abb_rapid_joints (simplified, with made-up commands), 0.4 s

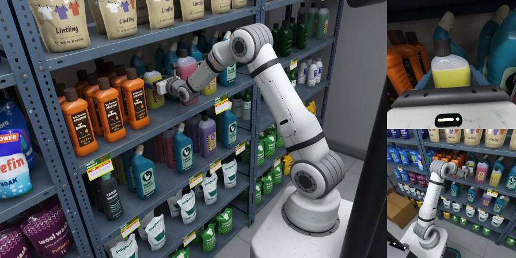R joints 14 32 100 -8 -42 6, 810 -161 481, 99 -14 -1, -14 -99 0, 83. Torso joints 592. Base. Camera -80 721 921, 54 -69 -49, -81 -58 -6
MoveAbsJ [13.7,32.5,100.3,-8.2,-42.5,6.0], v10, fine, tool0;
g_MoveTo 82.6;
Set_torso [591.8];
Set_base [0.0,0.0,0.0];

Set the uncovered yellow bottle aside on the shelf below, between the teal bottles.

MoveAbsJ [13.9,30.2,104.1,-8.1,-44.3,5.7], v40, fine, tool0;
g_MoveTo 72.8;
Set_base [0.1,0.0,0.0];
